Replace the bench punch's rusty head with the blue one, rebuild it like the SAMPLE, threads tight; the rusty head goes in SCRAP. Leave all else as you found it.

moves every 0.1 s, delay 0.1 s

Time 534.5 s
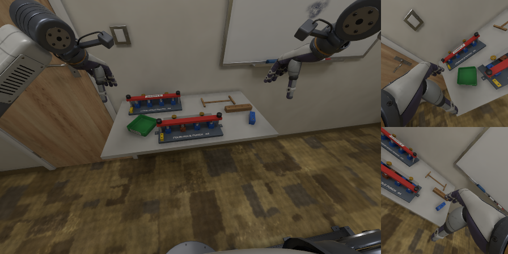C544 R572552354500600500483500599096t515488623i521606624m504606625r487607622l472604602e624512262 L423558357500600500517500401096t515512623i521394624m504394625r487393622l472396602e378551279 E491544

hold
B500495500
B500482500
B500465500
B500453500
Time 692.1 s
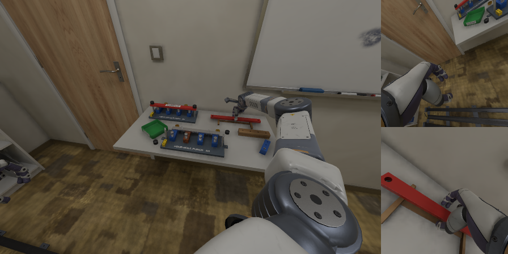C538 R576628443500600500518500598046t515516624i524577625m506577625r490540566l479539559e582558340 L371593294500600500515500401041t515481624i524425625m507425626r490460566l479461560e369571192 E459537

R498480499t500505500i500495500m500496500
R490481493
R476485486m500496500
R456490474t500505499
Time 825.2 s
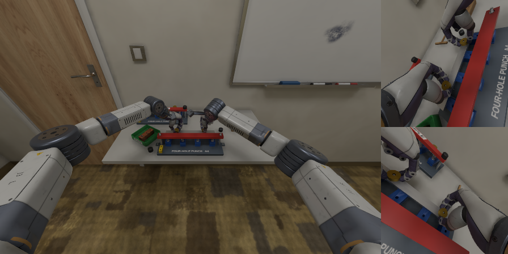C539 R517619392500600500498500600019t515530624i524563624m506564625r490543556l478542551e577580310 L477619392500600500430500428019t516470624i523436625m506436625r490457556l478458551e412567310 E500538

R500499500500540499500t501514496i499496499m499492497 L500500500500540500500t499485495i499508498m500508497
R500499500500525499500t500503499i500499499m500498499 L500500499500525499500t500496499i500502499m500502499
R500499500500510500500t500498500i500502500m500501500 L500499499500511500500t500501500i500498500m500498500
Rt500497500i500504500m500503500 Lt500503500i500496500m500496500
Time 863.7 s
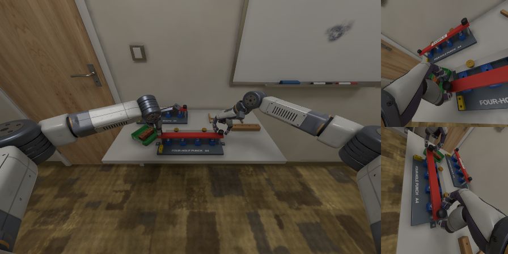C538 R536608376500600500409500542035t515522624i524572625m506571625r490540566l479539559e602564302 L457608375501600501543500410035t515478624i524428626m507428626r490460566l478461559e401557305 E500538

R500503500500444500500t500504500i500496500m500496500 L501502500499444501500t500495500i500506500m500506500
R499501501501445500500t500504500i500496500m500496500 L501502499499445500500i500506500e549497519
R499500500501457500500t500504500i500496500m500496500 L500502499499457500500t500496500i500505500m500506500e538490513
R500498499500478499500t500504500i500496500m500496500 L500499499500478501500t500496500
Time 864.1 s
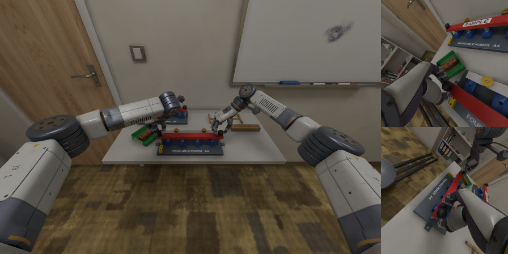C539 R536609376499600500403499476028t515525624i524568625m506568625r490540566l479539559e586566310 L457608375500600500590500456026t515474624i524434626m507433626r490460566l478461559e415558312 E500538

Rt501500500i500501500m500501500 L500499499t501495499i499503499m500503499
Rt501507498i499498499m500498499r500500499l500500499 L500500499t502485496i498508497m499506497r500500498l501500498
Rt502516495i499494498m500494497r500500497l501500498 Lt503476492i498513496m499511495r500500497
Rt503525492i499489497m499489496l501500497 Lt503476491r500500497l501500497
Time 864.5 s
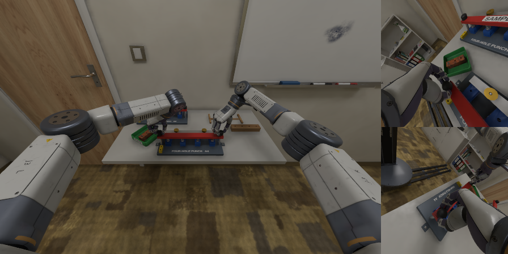C539 R536609376499600500409499458025t515526624i524566625m506566625r490540565l478539559e579564313 L457609375499600500597501474022t515472624i524436626m506436625r490460566l478461559e420556313 E500538

R499499500501503500500t503526491i499489497m499489496r500500497 L500499500500503499500t503475490i498514495m500510495r500500497
R499499500501521500500t503524491r500500497l501501497 L500499500500521499500t503476491m500509496r500500497l501500498
R499499500500542500500t503526491i498489497m500489496 L499499500500542500500t502478493i497513496r500500497l500500498e465479488
R500499499500554500500r500500497l500500498 L500499499500554500500t503479493i498512496m500508497r500500497l500500498
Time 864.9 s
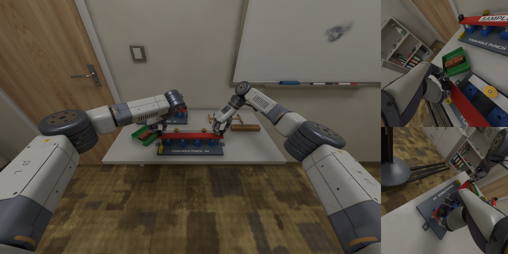C539 R536609376500600500405500468019t515529624i524564624m506563624r490540562l479539556e583565311 L457609375500600500593500464019t515471624i524437625m506437624r490460562l479461556e418556312 E500538

R499499499500556501500i498488496m500490496l500500498e551501471 L500499499499556500500t502481494i498510497m500507497l500500498
R499499500500552501500t502525491r500501497l500500498 L500499500499552499500t502483495m500506498r500499497l500499498e456504478
R499499500500548501500 L500499500500548499500t501485495i498510497l500499498
R499499500501546500500t503524491i498489497r500501498l500501498 L500499499500545499500i498509497m500505498
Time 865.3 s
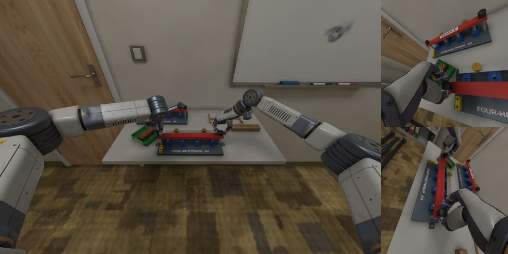C538 R536609376501600499409501541019t515529624i524564625m506563624r490541559l479540553e603566301 L457609375499600500543500410019t515471624i524436625m506437625r490460559l479460553e400551305 E500538

R499499500500545500500 L500499499500545499500t501486496r500499499l500499499e474501482
R499499500500544501500 L500499499500545499500t501484495i498510497m500506497l500499499
R499499500500544500500m500491496r500501499l500501499 L500499500500544499500t502480493i498513496m500509496r500498499
R499499500500543500500t504523492 L500499500500542500500t502478492i498514495m500510496
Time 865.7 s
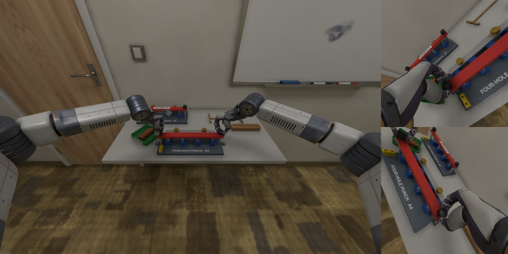C539 R536608376500600499451500587019t514529624i523564625m506563624r490541557l478541551e608562297 L457608375499600500480500402020t515471624i524435625m506436625r490459557l478459551e389552297 E500538

R499499500500543499500 L500499499500542500500t503476491i498515495m500510496
R499499501500543499500t504521493i499490497r499501500 L500499499499542500500
R499499501500542499500 L500499500499541500500i497514496
R500499500500543499500 L500498500500543500500t502478492i497513496e518526512
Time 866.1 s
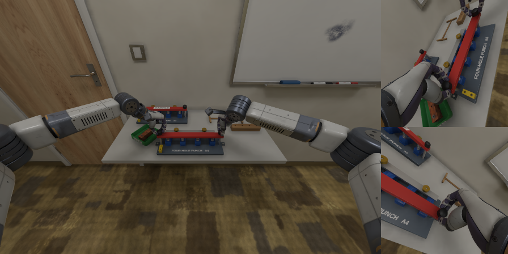C539 R536608376499600500509500600019t514529624i523564625m506564624r490542556l478542551e603561302 L457608375500600500429500429019t515470624i525436625m506437625r490457556l478458551e387557296 E500538

R500499500500548499500 L500499499500548500500t502479493m500509497
R500499501499553499500 L500499499500552500500t502482494i498511496m500507497
R500499500499555499500m499491496e452499520 L500499499500555500500t501483495m500506498
R500500500499554499500t504519494i498492497m500492497e451487518 L500499499500554501500t501486496i499509497m500505498
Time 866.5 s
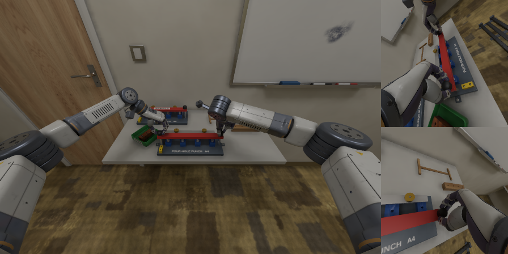C539 R536609376499600500568500573019t514529624i524563625m506564624r490543556l478542550e589563309 L457609375500600500401500488019t514471624i524436625m506437625r490457556l478458551e398566303 E500538

R500499500499540499500t502508498i499496499m500496499e462481513 L500499499500539501500t501493498i499504499m500502499
R500499500500520499500t500499500i500501500m501500500 L500499499500519501500t501500500i500499500m500499500
R500498499500507500500t500497500i500502500m500502500e493491502 L499498499500506501500t500502499i500497500m500497500e509498503
R500498499499503500500t501496500i500504500m500504500 L499498499500502501500t500503499i500495500m500495500
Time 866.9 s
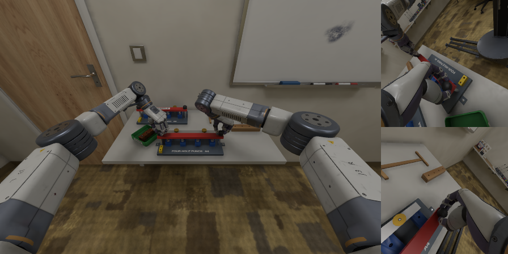C539 R536609376500600501596500528021t513528624i524564625m506565625r490543556l478542550e575558314 L458609375501600500409501541022t514473624i524436625m506437625r490457556l478458551e416564311 E500538

R500497500t501494500i500506500m500506500r500499502l500499501e497491501 L499498500t501504500i500493500m500493500r500502502l500501501e501500500
R500498499499499499500i500506500m500506500r500500504l501498505e499490500 L499498500500499501500t501504501r500502506l501502505e498500498
R501498500500483499500t501498500i500503500m500503500r500499504l501499504e513485496 L499499500500484501500t501502501m501497501r500500505l500501504e477504491
R501499500500463500500r500498506l500500504 L499500501500463501500r500500503l500501503
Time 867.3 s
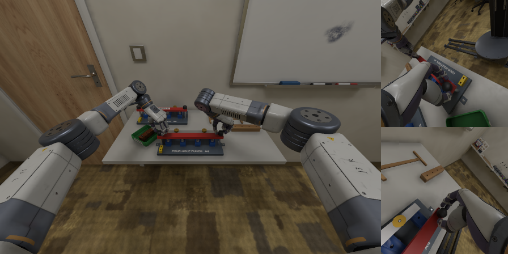C539 R536608376500600500597500526033t514523624i524571625m506571625r490542558l478540552e574554315 L458608375500600500409500542034t515478624i524429625m506429625r490459559l478460553e417564312 E500538

R501499499500450500500m500499500r500498505l500499504 L498500500501449500500r500500502l500500502e440507472
R500500498500446500500r500499504l501499504 L500500499501445500500
R500500500500447500500 L500500499500445499500r500500502l501500502
R501500501500451500500r500500501l501500502 L501500499500450499500r499500502
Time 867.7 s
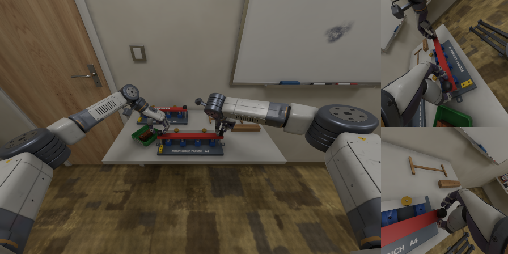C538 R536608376500600500563500577034t515522624i524572625m506572625r490540565l478539558e589551309 L457608376499600500402499482035t515478624i524428625m507429626r490459563l478460557e397565303 E500538

R501500501500454501500r500500501 L500500500501454499500l500500502e478486485
R500499500500455501500 L501500500501455500500r500500502
R500499500500457501500e522503485 L501500500501456499500e495492497
R501501500500457501500 L501500500500456499500r500501501
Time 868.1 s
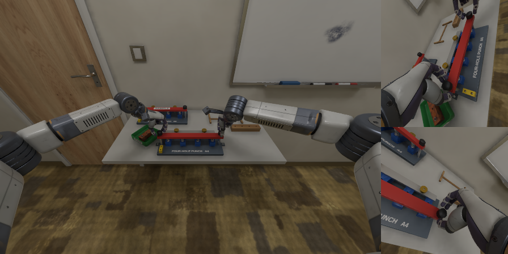C538 R536608376500600500501500600034t515522624i524572625m506571625r490540566l479539560e603552302 L457608375499600500434499424035t515478624i524428625m507429626r490459565l478460559e387561296 E500538

R501501501500458501500 L500501500500457500500l501501501
R501501501501458501500 L500500501500458500500
R501500501501459500500 L500500501500458500500
R501501501500459500500 L500500501500458500500
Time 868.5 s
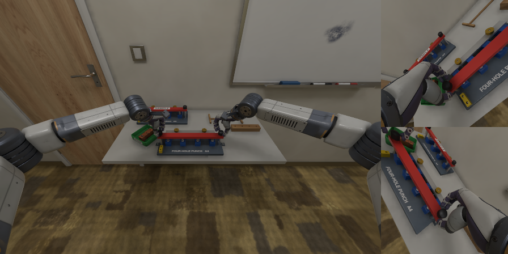C538 R536608376500600500444500583034t515522624i524572625m506571625r490540566l479539560e608555298 L457608375500600500489500401035t515478624i524428625m507429626r490460566l479461560e390560298 E500538

R499500501500458500500e486522510 L500501500500458500500
R500501501500455500500e476531515 L500502500500455500500
R500502500500448500500 L500502500499448500500
R500503500500444500500t500504500i500496500m500495500 L500502500499445501500t500495500i500504500m500506500e548502522
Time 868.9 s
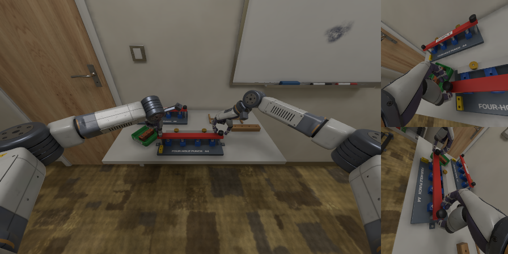C538 R536608376500600500407500537034t515522624i524572625m506571625r490540566l479539560e603564301 L457608375501600501548500412035t515478624i524428625m507429626r490460566l479461560e400560305 E500538

R499501501501445500500 L501502500499446501500e550492520
R499500500501454500500i500496500m500495500 L500501500499454501500t500495500i500504501m500506500e542482515
R500499499500474499500t500503500i500496500m500496500 L500499499499474500500t500496500i500504500m500504500
Rt500498500i500496500m500497500 L500499499500491500500t500499500i500505500
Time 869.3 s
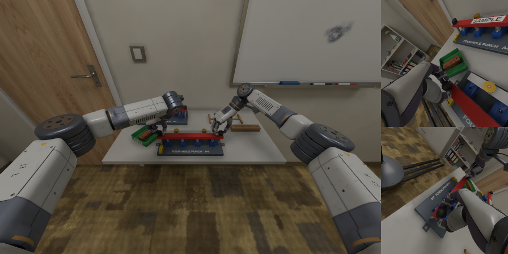C539 R536609376499600500406499465027t515525624i524568625m506566625r490540566l479539560e583565311 L457609375500600500594500466025t515474624i524432625m507434626r490460566l479461560e418558312 E500538

Rt500501500i500501500m500499500 L500499500500499500500t501492498i499503499m500504498l500500499
Rt501508498i499498499m500497498r500500498l500500498 L500500500t501484495i499505498m499507496r500500497l500500497
Rt501513498i499497499m500495498r500500497 Lt502481494i499507497m499508496l501500497
Rt501511498l501500497 Lt502481494i499508498m499508497r500500497
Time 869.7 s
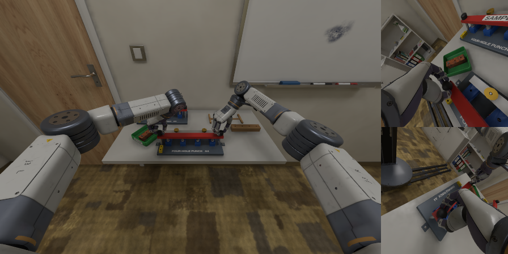C539 R536609376500600500409500458024t515526624i523565625m506564625r490540566l479539559e579564313 L457609375500600500597500474021t515472624i523435625m506437625r490460565l479461559e421557313 E500538

R500499500t501512497i500496499m499494498r500500497 Lt502480494i499509498m500510497r500500497l501499497
Rt501514496i499494498m499492497r500500497l501501497 Lt502479493i499510497m500510496
Rt502515495i499493498 Lr500500497l500500498
Rt502517495i499491498m500490496r500500497l500500498 Lt502480493i499509497m500509496r500499497l500500498
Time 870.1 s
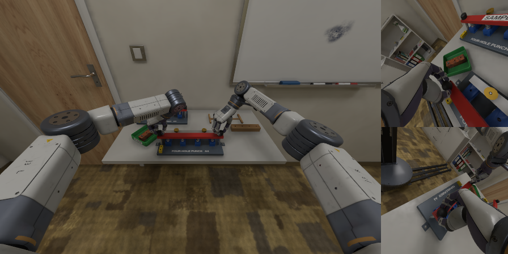C539 R536609376500600500409500458020t515529624i523564624m506563625r490540561l479540555e579564313 L457609375500600500597500474019t515471624i524436625m506438625r490460561l479460555e420557313 E500538

Rl500500498
R500499500500501500500r500501497l500500498 L500499500500501500500
R500499500500516500500l500501498 L500498501500517500500t502479493r500499498l500499498
R500499500500537500500 L500499501500537499500
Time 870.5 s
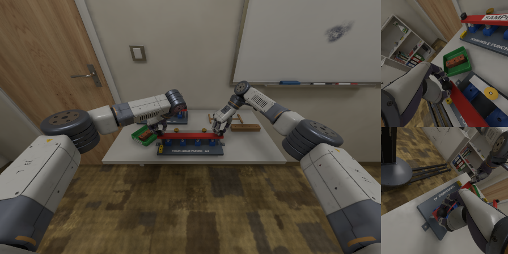C539 R536609376500600500408500460020t515528624i523563625m506563625r490541558l479540553e579564313 L457609375499600500596500472019t515471624i524436625m507438625r490459558l479460553e420557313 E500538

R501499499501550500500t501519494r500501498l500501499 L500499500500550499500e457480484
R501499500501554500500t501522493i499490497m499490496l500501499 L500499500500554500500t503480494i498507498m499508497r500499499l500499499
R500499500500553501500t502526491i498488496m499487495r500501499e542495474 L500499500500554500500t503481494
R500498500500550501500t503525491r500502499 L500499500500550499500t503482494r499499499
